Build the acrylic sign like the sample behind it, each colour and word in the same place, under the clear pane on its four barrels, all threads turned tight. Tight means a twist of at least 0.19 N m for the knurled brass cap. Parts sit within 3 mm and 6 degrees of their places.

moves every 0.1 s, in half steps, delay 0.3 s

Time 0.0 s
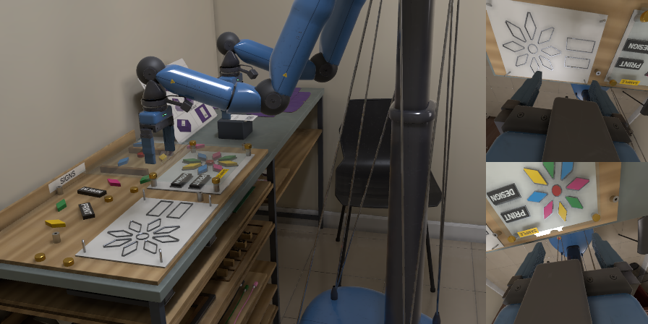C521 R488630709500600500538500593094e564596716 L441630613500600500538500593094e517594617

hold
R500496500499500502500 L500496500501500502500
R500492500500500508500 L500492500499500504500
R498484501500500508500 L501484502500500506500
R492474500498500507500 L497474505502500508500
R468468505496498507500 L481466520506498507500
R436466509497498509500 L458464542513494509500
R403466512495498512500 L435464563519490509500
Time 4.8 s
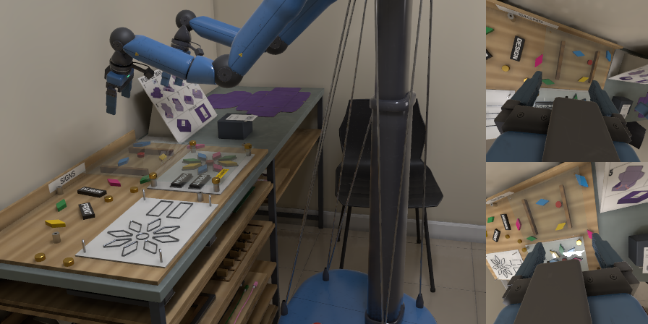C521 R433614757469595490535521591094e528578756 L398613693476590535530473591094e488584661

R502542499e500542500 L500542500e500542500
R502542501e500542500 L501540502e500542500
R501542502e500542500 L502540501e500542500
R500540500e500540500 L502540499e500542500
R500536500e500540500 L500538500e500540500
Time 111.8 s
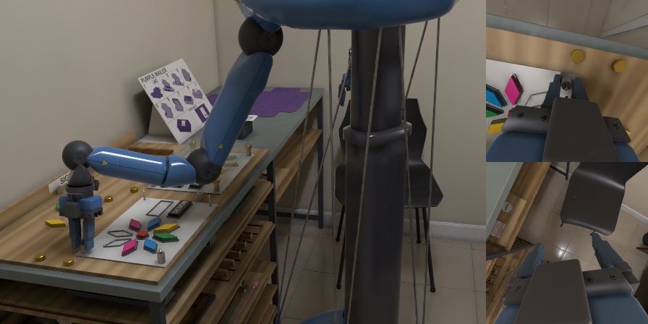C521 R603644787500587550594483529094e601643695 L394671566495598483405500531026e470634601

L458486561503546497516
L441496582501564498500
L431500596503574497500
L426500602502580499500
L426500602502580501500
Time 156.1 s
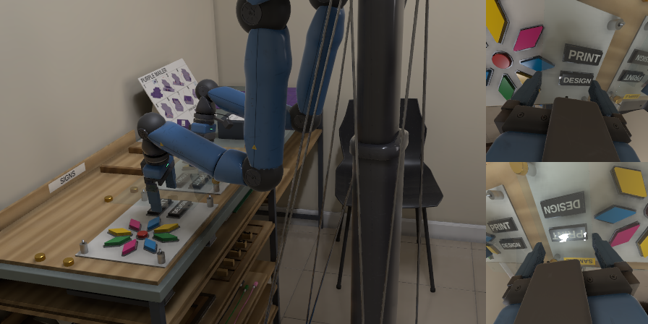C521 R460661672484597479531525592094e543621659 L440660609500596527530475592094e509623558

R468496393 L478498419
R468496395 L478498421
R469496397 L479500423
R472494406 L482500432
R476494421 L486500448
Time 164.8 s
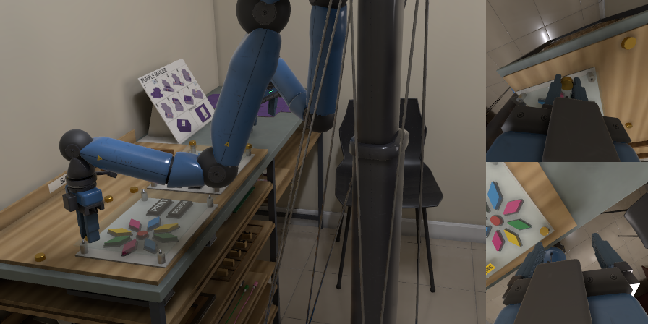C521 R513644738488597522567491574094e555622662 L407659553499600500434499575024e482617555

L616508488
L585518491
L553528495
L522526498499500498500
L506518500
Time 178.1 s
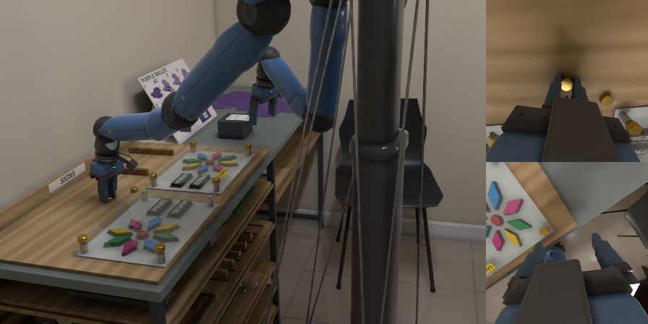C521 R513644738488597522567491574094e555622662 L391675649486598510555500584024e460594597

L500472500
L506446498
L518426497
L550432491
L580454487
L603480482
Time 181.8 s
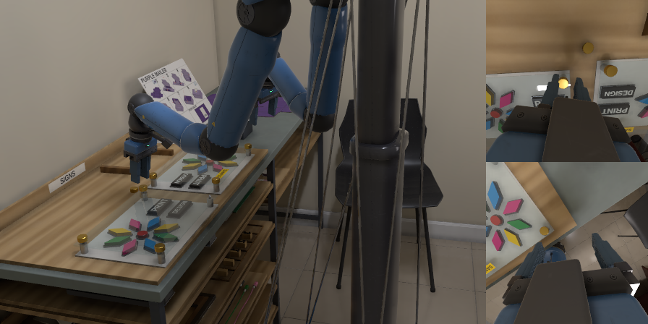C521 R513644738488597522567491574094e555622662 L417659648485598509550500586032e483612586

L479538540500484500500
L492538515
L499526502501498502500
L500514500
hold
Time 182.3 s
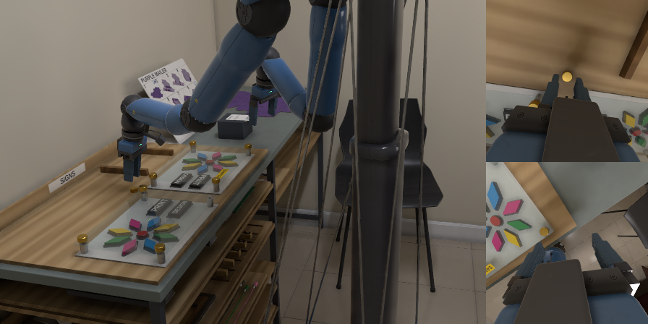C521 R513644739488597522567491574094e555622662 L407666664484599505532500595032e471598602

hold
hold
hold
hold
L501512498
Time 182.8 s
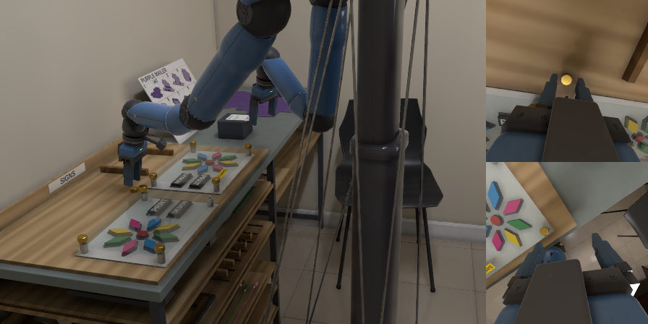C521 R513644738488597522567491574094e555622662 L407668665483598505532500595038e470597603

L502524499
L500526500
L500522500
L500516500
L500510500502500499480
hold
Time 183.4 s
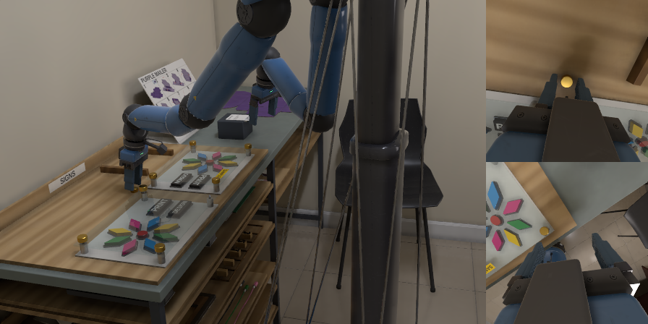C521 R513644738488597522567491574094e555622662 L407673664483598505532500595038e469596604

L502500499500500500500
hold
L500500500
hold
L500498500
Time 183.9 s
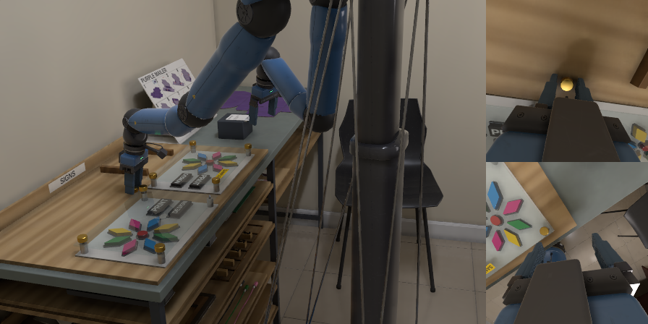C521 R513644738488597522567491574094e555622662 L407675664484598506531500595038e469595604

L500488500500500500492
L500474500
L505446496
L516424491
L543432475
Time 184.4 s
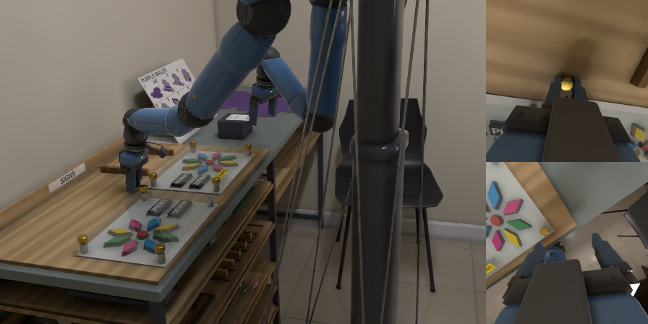C521 R513644738488597522567491574094e555622662 L407674664483598506532500595024e469596604

L570454456
L595478440
L607494432
L612500429
L615500430
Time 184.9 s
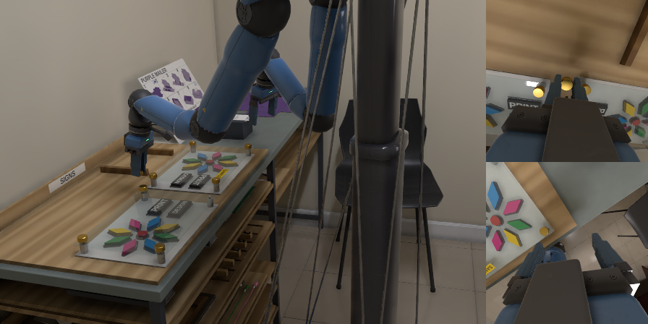C521 R513644738488597522567491574094e555622662 L416659659483598506532499595024e478606595

L615502430
L613504431
L607504432
L598508437
L572518455
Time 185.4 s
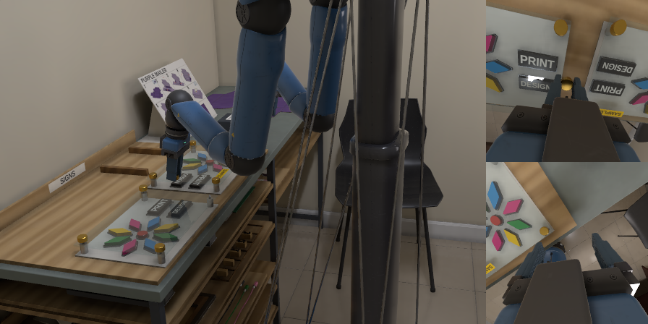C521 R513644738488597522567491574094e555622662 L447658641483598506532500595024e500620574

L544528472
L521526487
L508516498
L500508500
hold
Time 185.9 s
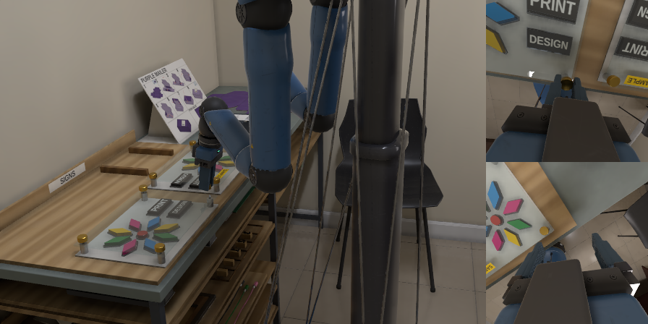C521 R513644738488597522567491574094e555622662 L469661628483598506532500595024e513623555

hold
hold
L502504499
L502508499
L500508500
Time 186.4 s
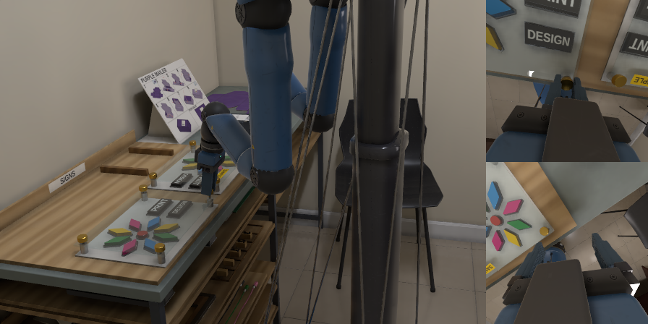C521 R513644738488597522567491574094e555622662 L470664627484598506531500595024e514623554

L500506500
hold
hold
R498500492502494499500 L500500500500500500510
R493500483501482496500 L500498500500500500508
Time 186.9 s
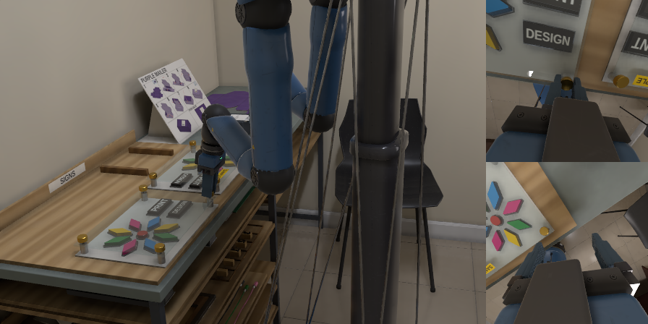C521 R513644738488597522567491574094e555622662 L470666627484598506532500595024e514623553

R484498459501460489500 L500488500
R474498435504438484500 L499476498
R469500417505422482500 L498466494502494499500
R465500410505412482500 L495470489501484498500
R464498408507410483500 L486482473505460496500
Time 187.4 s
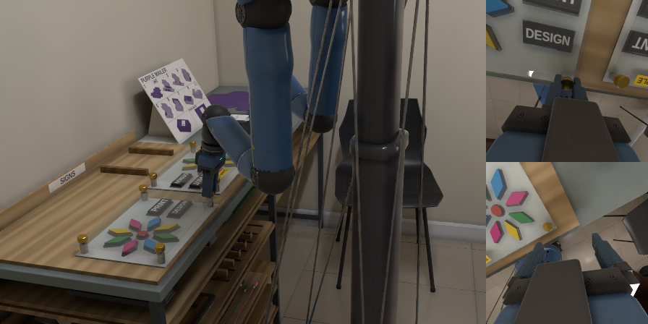C521 R511644734488597521554488584094e556622660 L470665627484598506532500595030e514623553

R464500408510410484500 L475496457508436493500
R464500408511408486500 L468500443510420491500
R464500408511408488500 L464500436510410491500
R462500409510408491500 L464500429510404493500
R462500409510410491460 L464500427510404493500
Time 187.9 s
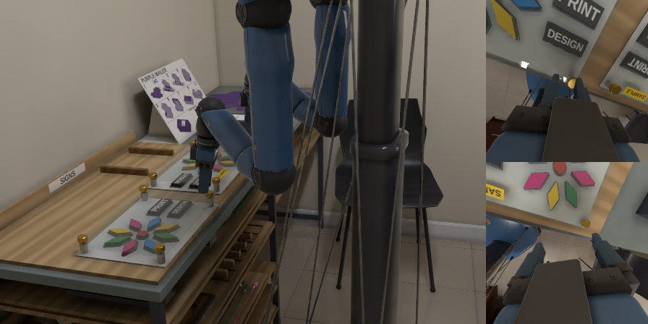C521 R502644710489597520474478594094e562623651 L467659621485599505503495600032e515622552

R462500407510410493460 L463500425508404491500
R462500407510408493460 L464500423508404491503
R462500409508408493500 L468500420507404494500
R462500409509408495460 L469500417505404494500
R462500409509408495465 L473500416504404493500
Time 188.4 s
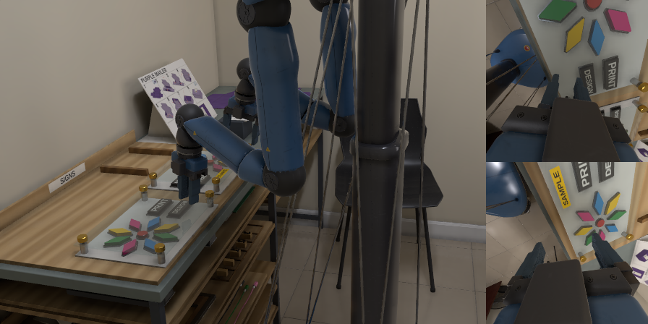C521 R492644684482597518410476537094e570622649 L457659602490599504423490563032e521622549

R462500407508408493500 L477500415504404493500
R462500407508408493500 L478500413502404493500
R462500407509408495500 L480500414500404494500
R462502407507408496500 L485500415498402494500
R462508409507410494500 L488500418499404496500
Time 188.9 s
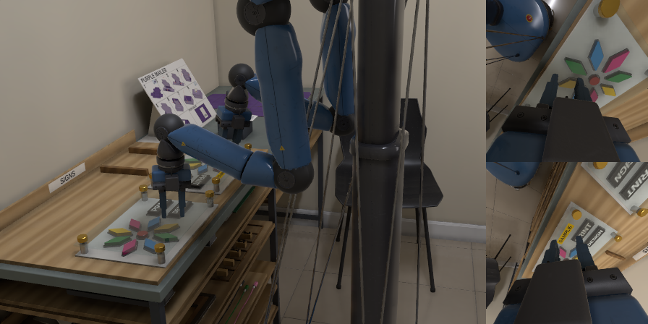C521 R483644659476597509414483452035e568622653 L449659579495600503403495476035e525622552

R465526417506416492500 L488500424499412496500
R468544428507426489500 L491500434499422496500
R479556452506452484500 L493498456497446497500
R488558474504476478500 L498498478498472499500
R495542491504490478500 L500500492500488500500
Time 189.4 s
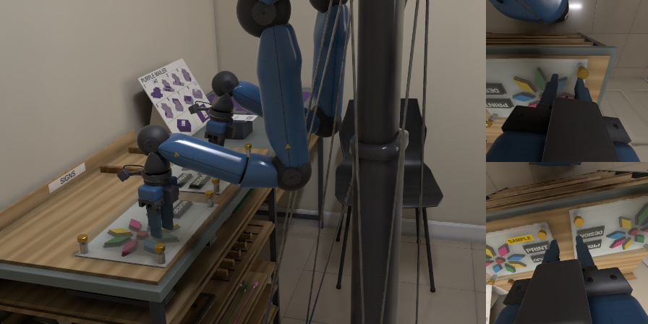C521 R473647634480598498480494402035e556623652 L446659556498600501458500409035e524622556

R499520498505498482500 L499500498
R500508500
hold
R501500502499500498500
hold
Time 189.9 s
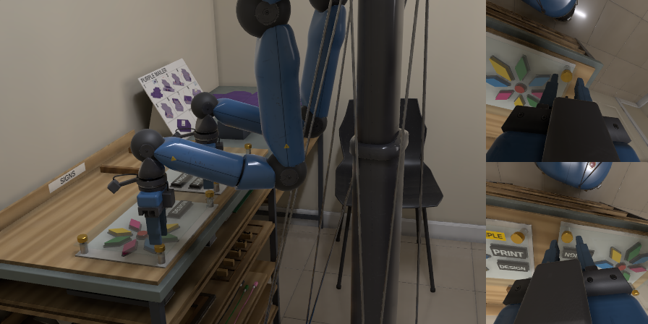C521 R470659627499600500504500400035e545621648 L445659550500600501485501401035e522622557

R500498500
hold
hold
hold
L501500502
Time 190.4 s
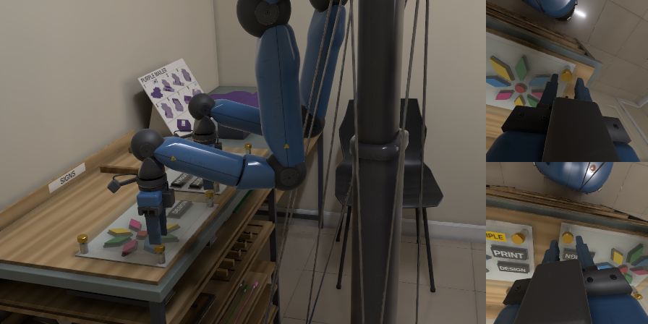C521 R470659627501600500504500400035e544621648 L445659550500600500485500401035e522622557

hold
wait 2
R500512500 L500510500
R501524498 L501522502
R501526498 L501526502
R500524500 L502522499
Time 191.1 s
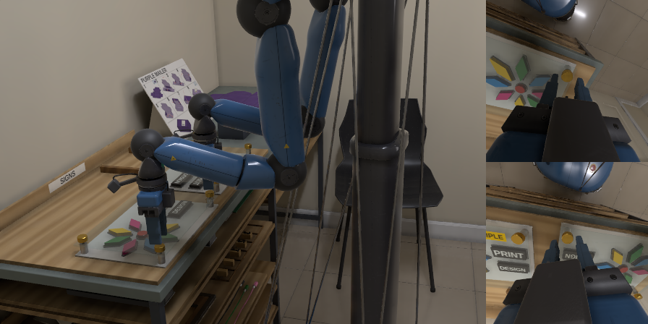C521 R470660627500600500504500400035e544621648 L445660550500600500485500401035e522622557

R501518502 L502516499
R500510500501500502483 L500510500498500501483
L500506500
hold
R500500500
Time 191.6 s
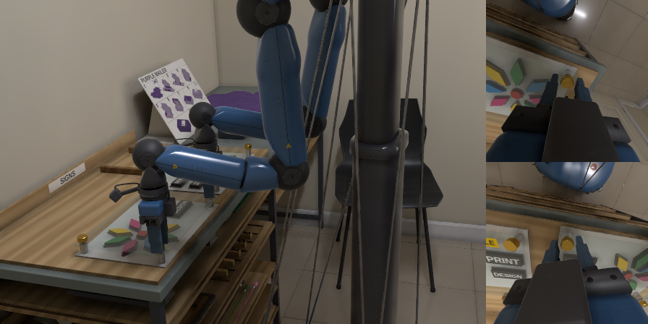C521 R470666627500600500504500400035e546621649 L445665550500600500485500401035e523622557

hold
hold
R500500500500508500493 L501498502502508499500
R500500500500550500504 L501500502501550498492
R500500500500594500500 L501500502499594498500
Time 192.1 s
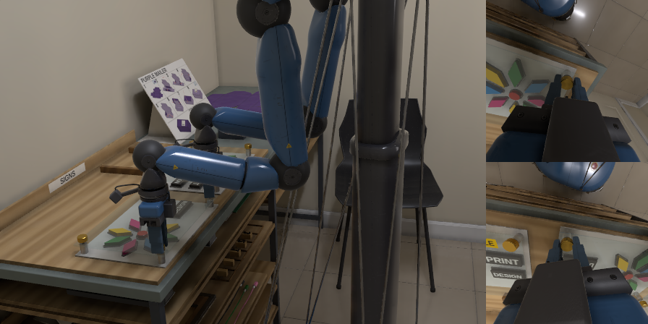C521 R470666627500600500504500400024e546621649 L445666550500600499485499401024e524622557

R500502500500614500500 L501500502500614500500
R500502500500616500500 L501500502502618499500
R500502500500618500500 L501500502502620499500
R500502500500618500500 L501500502500618500500
R500502500500618500500 L501500502500618500500
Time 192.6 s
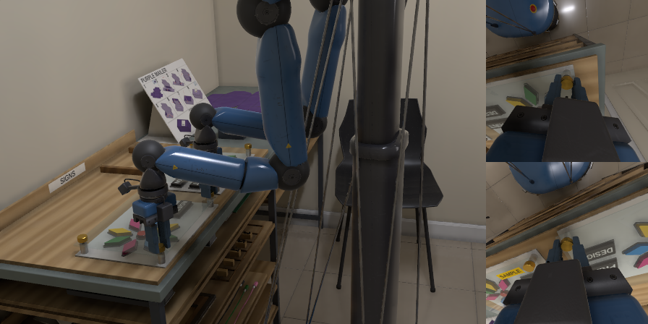C521 R470666627500600500438500421024e546621649 L445666550500600499425500434024e523622557

R500502500500618500500 L501502502502620499500
R500502500500618500500 L501502502502620499500
R500502500500618500500 L501502502499618498500
R500502500500618500500 L501502502499618498500
R500502500500616500500 L501502502500618500500
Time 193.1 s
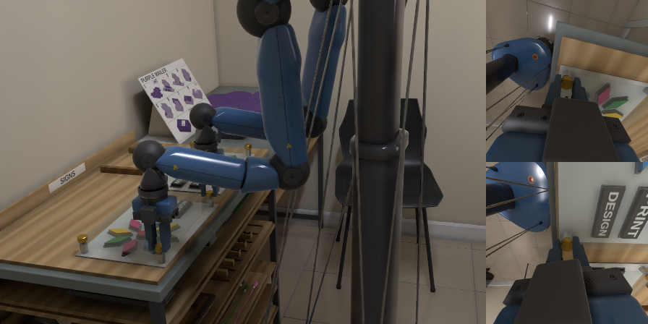C521 R471666627500600500402500521024e546621649 L445666550499600500408500539024e523622557

R500502500500618500500 L501502502500620500500
R498502501500618500500 L501502502499618498500
R498502501500618500500 L501502502499618498500
R498502501500618500500 L501502502499620498500
R498502501500618500500 L501502502499620498500
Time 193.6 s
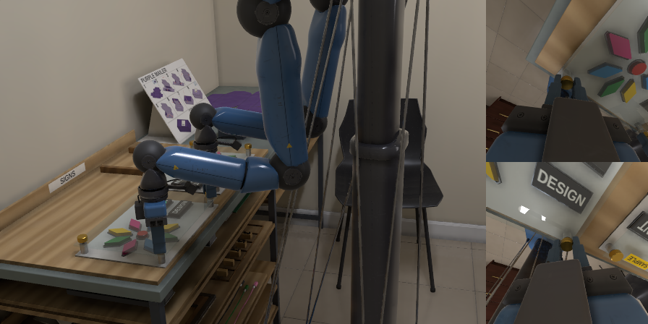C521 R471666627500600500476500597024e546621649 L445666550499600500495500600024e524622557

R498502501500618500500 L501502502500618500500
R498502501502618499500 L501502502500618500500
R498502501502618499500 L501502502500618500500
R498502501500618500500 L501502502500618500500
R500502500500618500500 L501502502500620500500
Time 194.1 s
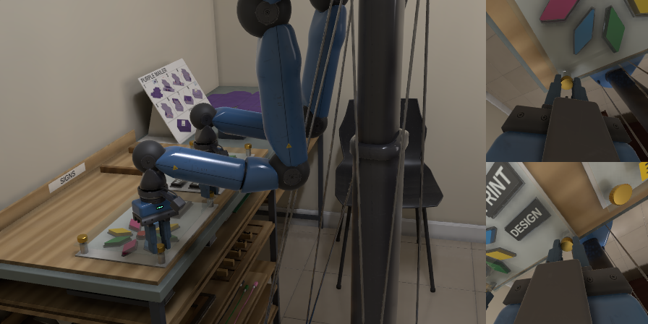C521 R471666627500600500577500564024e546621649 L445666550500600500588500548024e523622557

R500502500500616500500 L501502502500620500500
R501502502500616500511 L501502502500618500511
R501502502500618500500 L501502502500618500500
R500502500500602500500 L501502502500602500500
R500502500500520500500 L501500502500520500500
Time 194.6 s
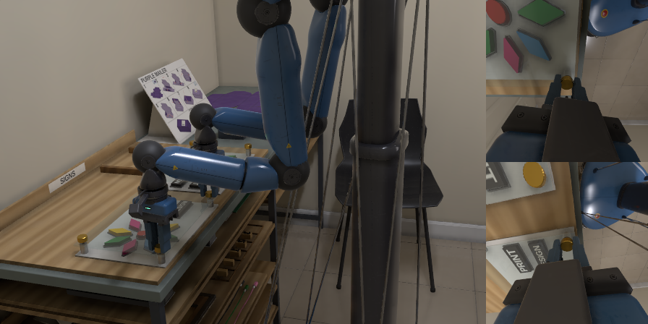C521 R470666627500600500591500459024e546621649 L445666550500600500582500442024e523622557

R500502500500430500500 L501500502500430500500
R500500500500390500500 L500500500500390500500
R500500500500382500500 L499500498500382500500
R500500500500382500500 L499500498500382500500
R500500500500382500500 L500500500500382500500
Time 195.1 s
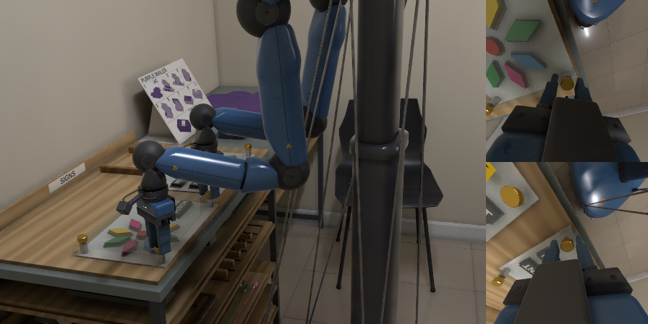C521 R470667627500600500583500445035e546621649 L445666551500600500571500430035e523622557

R500498500500382500500 L501498502500382500500
R500498500500382500500 L501498502500382500500
R500500500500382500500 L500500500500382500500
R500500500500382500500 L500500500500382500500
R500500500500382500500 L500500500500382500500
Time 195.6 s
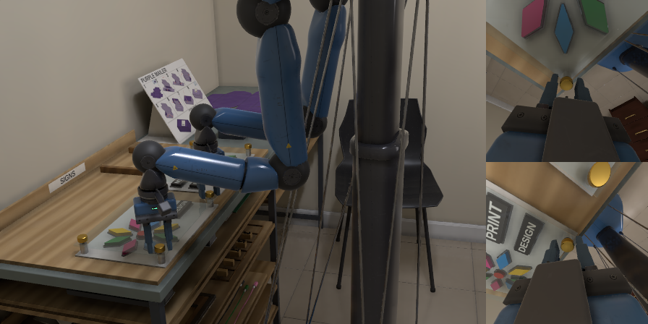C521 R470667627500600500586500551035e546621649 L445666550500600500594500533035e523622557

R500500500500382500500 L500500500500382500500
R500500500500382500500 L500500500500382500500
R500500500500382500500 L500500500500382500500
R500500500500382500500 L500500500500382500500
R502500499500382500500 L500498500501382502500
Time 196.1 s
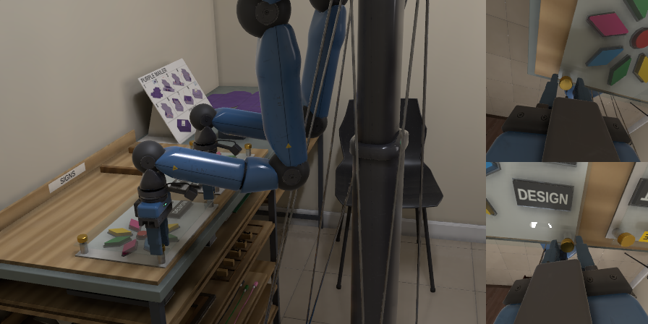C521 R470667627500600500492500600035e546621649 L445667550500600500511500599035e523622557

R502500499500382500500 L500498500501382502500
R500498500500382500500 L502500499500382500500
R500498500500382500500 L500500500500382500500
R500500500500382500500 L500500500500382500500
R500500500500382500500 L500500500500382500500
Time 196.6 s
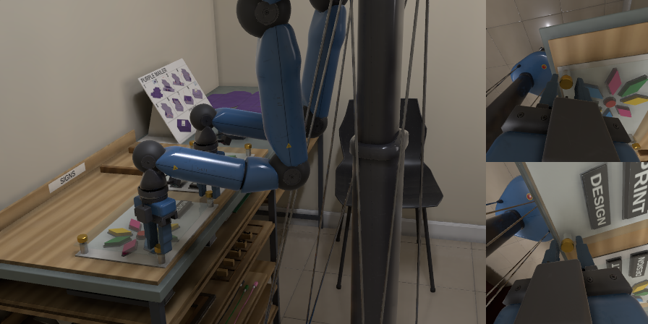C521 R471667627500600500407500536035e546621649 L445666550500600500415500553035e523622557

R500500500500382500500 L500500500500382500500
R501500502500382500500 L500500500500384500500
R501500502501382502484 L500498500500382500483
R500500500501382502500 L500498500501382502500
R500500500500390500500 L500500500501390502500
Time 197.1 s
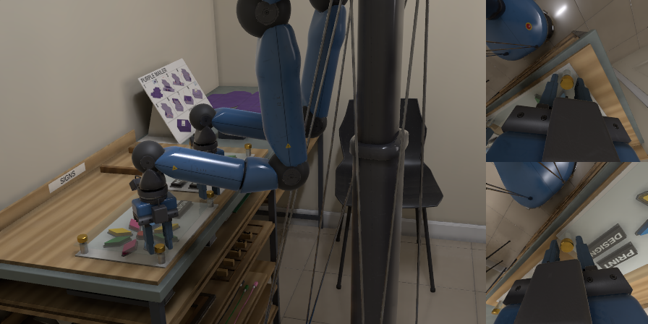C521 R470667627500600500427500431035e546621649 L445667550500600500416500446035e523622557

R500498500500432500500 L502500499500432500500
L502500501499476498500
hold
R500500500500500500500 L502500501500500500493
R500500500500500500493
